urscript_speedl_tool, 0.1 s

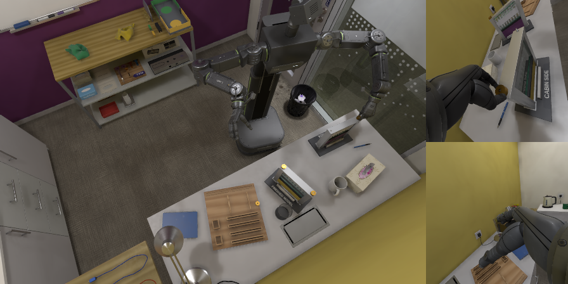R 120 994 523, 45 53 -72, -72 -27 -64, 81, tips 13 -10 103, 18 89 104, 3 90 105, -11 90 102, -24 88 86. L 875 1303 791, -1 100 1, 36 0 93, 6, tips 16 -29 103, 12 -59 104, 5 -37 53, -9 -36 47, -19 -35 43. Base. Camera 2291, -2 90 43, 100 2 0

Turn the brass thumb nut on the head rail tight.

speedl(in_tool([0.000, 0.000, 0.000, 0.00, 0.00, 0.00]), a=5) # right
rq_move(0) # right
set_thumb([0.000, 0.000, 0.000]) # right
set_index([0.000, 0.000, 0.000]) # right
set_middle([0.000, 0.000, 0.000]) # right
set_ring([0.000, 0.000, 0.000]) # right
set_little([0.000, 0.000, 0.000]) # right
speedl(in_tool([-0.007, -0.010, 0.001, -0.01, 0.01, 0.42]), a=5) # left
rq_move(255) # left
set_thumb([0.000, 0.000, 0.000]) # left
set_index([0.000, 0.000, 0.000]) # left
set_middle([0.000, 0.000, 0.000]) # left
set_ring([0.000, 0.000, 0.000]) # left
set_little([0.000, 0.000, 0.000]) # left
set_base([0.000, 0.000, 0.00])
